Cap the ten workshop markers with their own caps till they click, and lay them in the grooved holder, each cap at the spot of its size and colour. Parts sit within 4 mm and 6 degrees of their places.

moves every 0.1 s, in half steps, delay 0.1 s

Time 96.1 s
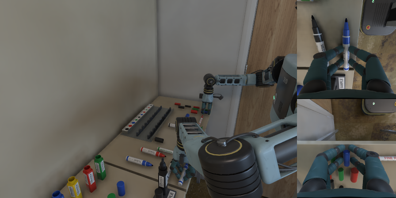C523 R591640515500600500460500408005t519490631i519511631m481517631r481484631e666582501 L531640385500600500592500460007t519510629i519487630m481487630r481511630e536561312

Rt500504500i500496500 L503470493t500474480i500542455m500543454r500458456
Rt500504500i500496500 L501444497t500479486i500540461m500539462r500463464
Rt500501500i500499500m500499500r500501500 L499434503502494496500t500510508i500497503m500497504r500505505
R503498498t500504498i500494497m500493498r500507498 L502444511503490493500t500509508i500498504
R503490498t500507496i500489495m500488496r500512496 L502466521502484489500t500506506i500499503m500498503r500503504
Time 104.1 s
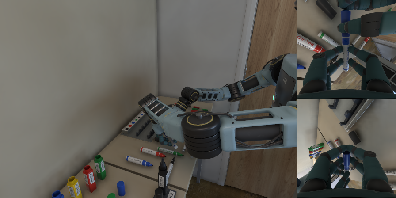C523 R516625439440574468570567525000t519495631i519507631m481514631r481486631e619595486 L522624419542589514585455529007t518510629i519486630m481487630r481510630e533564343

hold
R499498510t500505497i500490495m500489496r500511496
R497496521t500496499i500500498m500497498r500504498
R501488538t500487501i500511500m500505500r500495500
R510474551t500484501i500516501m500507500r500493500
R516466549i500514501m500508500r500493500
R518470534m500505500
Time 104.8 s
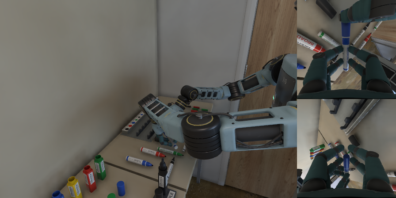C523 R516623443440574469570567525013t519485631i519514630m481518631r481482631e620594488 L522624418543589514585455529007t518510629i519486630m481487630r481510630e533564343

R514480517m500502500r500498500
hold
hold
hold
R502496499
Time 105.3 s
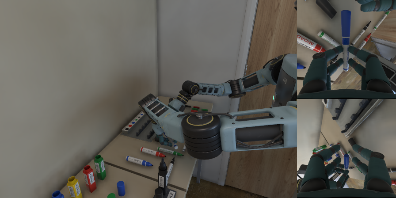C523 R518619448440574469570567525028t519478631i519522631m481522631r481478631e622592491 L522624418543589514585455529007t518510629i519486630m481487630r481510630e533564343

R502490499e498498494 L502492499e499486506
R502478499e498484494 L502478499e499472506
R503462498e499466496 L501460497e499456506
R502444499e497450499 L503444498e501446504
R502430499e496442501 L503430498e499440503
